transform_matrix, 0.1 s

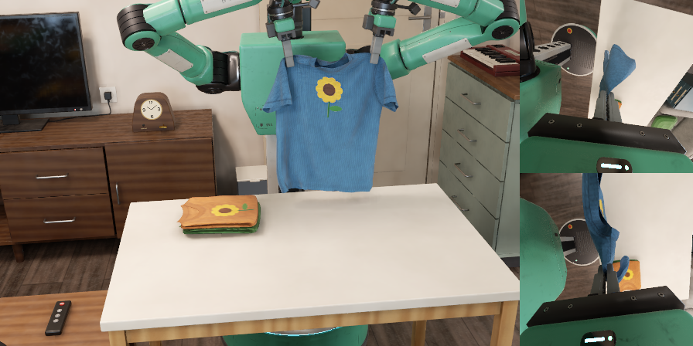R 347 -15 1203, -1 16 -99, 100 9 0, 4. L 326 215 1200, 2 -16 -99, 100 9 0, 3. Base. Camera 2009 -78 1586, -92 -2 -39, 0 100 -3
right matrix: -0.085 0.996 -0.012 0.347 0.984 0.086 0.159 -0.015 0.159 0.002 -0.987 1.203; gripper: 0.004
left matrix: -0.092 0.996 0.020 0.326 0.983 0.094 -0.160 0.215 -0.161 0.005 -0.987 1.200; gripper: 0.003
base: 0.000 0.000 0.000

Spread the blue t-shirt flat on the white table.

right matrix: -0.085 0.996 -0.013 0.352 0.984 0.086 0.154 -0.015 0.154 0.000 -0.988 1.200; gripper: 0.006
left matrix: -0.092 0.996 0.020 0.330 0.983 0.094 -0.156 0.215 -0.158 0.006 -0.987 1.197; gripper: 0.004
